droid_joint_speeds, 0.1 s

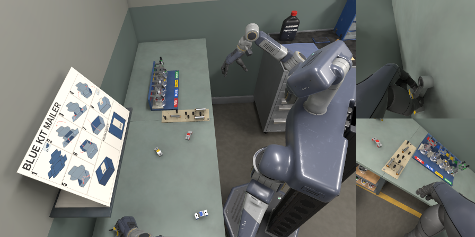R joints 74 80 -56 97 86 -103 -6, 422 -365 242, -24 -11 -97, 87 41 -26, 96, tips 15 -12 123, 21 106 124, 4 106 125, -13 107 122, -28 104 102. L joints 84 63 -83 58 103 -41 -107, 535 588 18, 47 44 -77, -68 73 0, 3, tips 15 -34 124, 16 -60 125, 7 -44 66, -10 -40 59, -21 -40 53. Torso joints 591. Base. Camera 115 623 1074, 39 -51 -77, -85 -51 -9

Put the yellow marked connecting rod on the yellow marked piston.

[-0.01, 0.00, 0.00, -0.01, 0.00, 0.00, 0.00, 0.00, 0.000, 0.000, 0.000, 0.000, 0.000, 0.000, 0.000, 0.000, 0.000, 0.000, 0.000, 0.000, 0.000, 0.000, 0.000, 0.39, 0.19, -0.76, 0.92, -1.18, 0.81, 2.04, 1.00, 0.000, 0.000, 0.000, 0.000, 0.000, 0.000, 0.001, -0.001, -0.027, 0.000, 0.000, 0.000, -0.004, -0.010, -0.013, 0.000, 0.000, 0.000, 0.00]
